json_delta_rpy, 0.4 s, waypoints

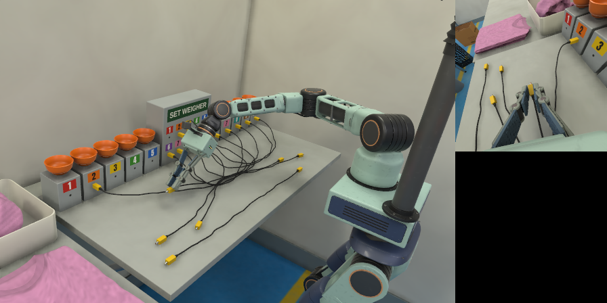R 546 285 900, 2 71 -71, 100 -4 -1, 13. Camera -142 1078 1518, 49 -76 -42, -81 -58 11

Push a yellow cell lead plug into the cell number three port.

{"arm": {"position": {"x": 28.2, "y": 16.3, "z": -1.7}, "rotation": {"roll": 0.0, "pitch": -0.1, "yaw": -25.3}, "grip": 0.00}}
